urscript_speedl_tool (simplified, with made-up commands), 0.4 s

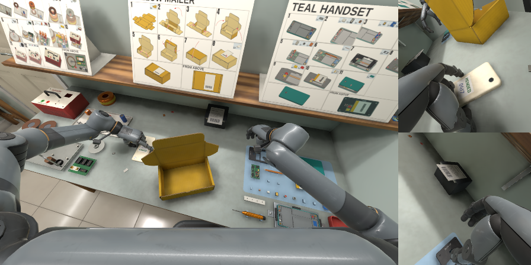R 240 558 341, 2 100 0, -15 0 99, 57, tips 17 10 123, 27 84 125, 6 84 125, -16 83 121. L -306 668 386, 12 99 -2, -99 12 10, 43, tips 17 -21 107, 30 -117 118, 6 -44 75, -13 -40 67. Base. Head 0 54. Camera 1470, 0 81 58, 100 0 0

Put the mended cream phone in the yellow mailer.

right: speedl(in_tool([0.000, 0.000, 0.000, 0.00, 0.00, 0.00]), a=5)
right: rq_move(104)
right: set_thumb([0.000, 0.000, 0.000])
right: set_index([0.000, 0.000, 0.000])
right: set_middle([0.000, 0.000, 0.000])
right: set_ring([0.000, 0.000, 0.000])
left: speedl(in_tool([-0.002, 0.000, 0.000, 0.00, 0.00, 0.00]), a=5)
left: rq_move(196)
left: set_thumb([0.000, 0.000, 0.000])
left: set_index([-0.004, 0.038, 0.007])
left: set_middle([0.000, 0.000, 0.000])
left: set_ring([0.000, 0.000, 0.000])
set_base([0.000, 0.000, 0.000])
set_head([0.00, 0.00])
